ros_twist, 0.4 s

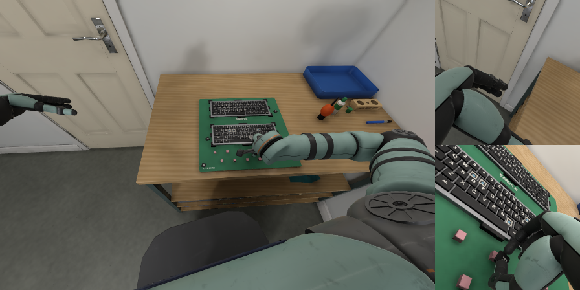R 378 -250 850, -1 0 -100, 91 -42 0, 5, tips 15 26 90, 15 49 92, 6 37 54. L 465 241 1102, 27 -78 -57, -79 -52 33, 81, tips 13 10 103, 18 -89 104, 3 -89 105. Camera 127 -19 1359, 51 -16 -84, -26 -97 3

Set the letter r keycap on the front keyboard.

right_twist: {linear: {x: 0.101, y: 0.034, z: 0.013}, angular: {x: 0.00, y: 0.01, z: 1.50}}
right_gripper: {position: 0.000}
right_thumb: {thumb_x: 0.000, thumb_y: 0.000, thumb_z: 0.000}
right_index: {index_x: 0.000, index_y: 0.000, index_z: 0.000}
right_middle: {middle_x: 0.000, middle_y: 0.000, middle_z: 0.000}
left_twist: {linear: {x: 0.000, y: 0.000, z: 0.000}, angular: {x: 0.00, y: 0.00, z: 0.00}}
left_gripper: {position: 0.081}
left_thumb: {thumb_x: 0.000, thumb_y: 0.000, thumb_z: 0.000}
left_index: {index_x: 0.000, index_y: 0.000, index_z: 0.000}
left_middle: {middle_x: 0.000, middle_y: 0.000, middle_z: 0.000}
